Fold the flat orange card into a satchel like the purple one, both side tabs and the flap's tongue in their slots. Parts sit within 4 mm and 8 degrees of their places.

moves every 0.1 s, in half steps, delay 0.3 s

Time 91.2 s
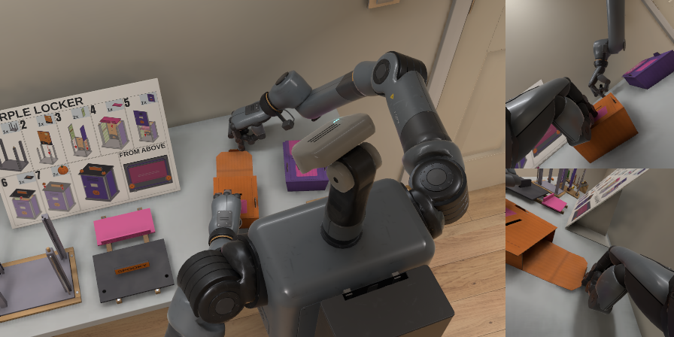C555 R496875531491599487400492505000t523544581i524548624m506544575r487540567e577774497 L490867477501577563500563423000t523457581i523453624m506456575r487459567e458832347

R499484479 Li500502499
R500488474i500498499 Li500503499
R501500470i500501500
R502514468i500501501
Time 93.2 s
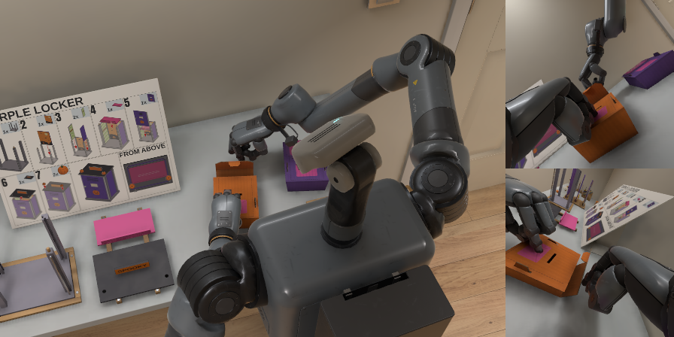C555 R497865511491599487400492505000t523544581i524547624m506544575r487540567e588763498 L490867477501577564500564423000t523456581i524453624m506456575r487459567e458832347

R500496474
R501496470i500500501
R501498473
R500500477i500499500
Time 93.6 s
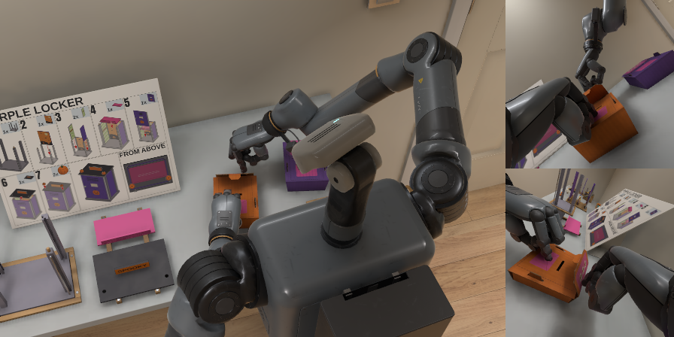C555 R497862504491599487400492505000t523543581i523547624m506544575r487540567e592761497 L490867477501577564500564423000t523456581i524453624m506456575r487459567e458832347

R500500490i500498500
R499500504i500499500
Li499506498
Ri500499500
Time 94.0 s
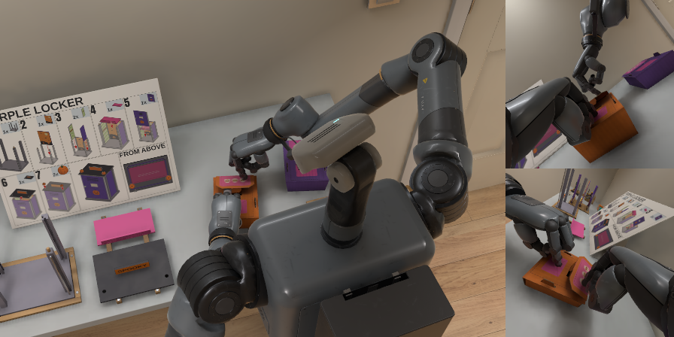C555 R497862499491599487400492505000t523544581i523546623m506544575r487540567e594762497 L490867477501577564500564423000t523456581i524452624m506456575r487459567e458832347

hold
hold
R497504503 Li499507497
R497508503
R500508503
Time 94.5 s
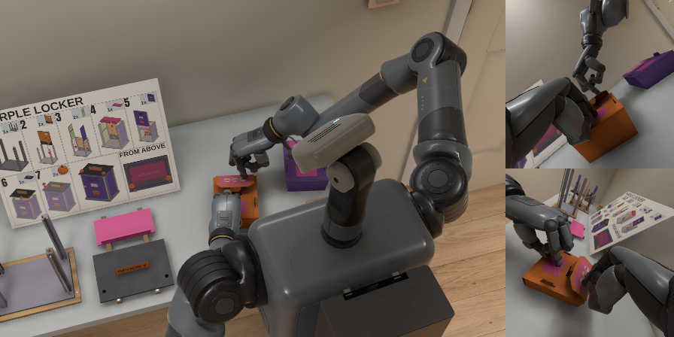C555 R497862500491599487400492505000t523544581i523547624m506544575r487540567e593761497 L490867477501577564500564423000t523456581i524452624m506456575r487459567e458832347

R500506503
Ri500499500
hold
hold
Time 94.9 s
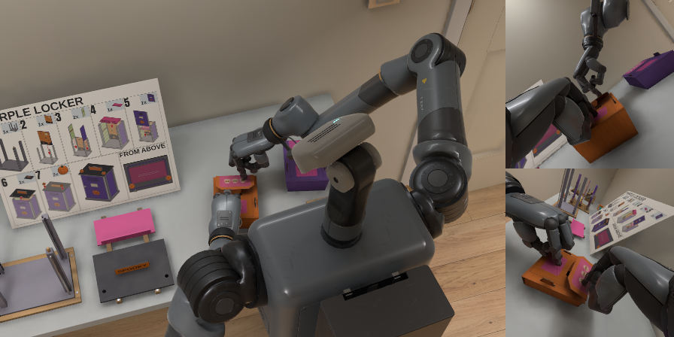C555 R497863500491599487400492505000t523544581i523547624m506544575r487540567e593762497 L490866477501577564500564423000t523456581i523453624m506456575r487459567e458832347

hold
R499504502 Li499508497
R499506504
R499506504
R499506504
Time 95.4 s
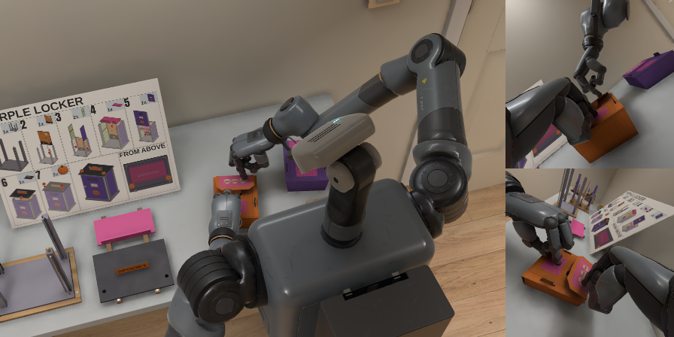C555 R497863500491599487400492505000t523544581i523547624m506544575r487540567e593763497 L490866477501577564500564423000t523456581i523453624m506456575r487459567e458832347

R499504504
hold
hold
hold
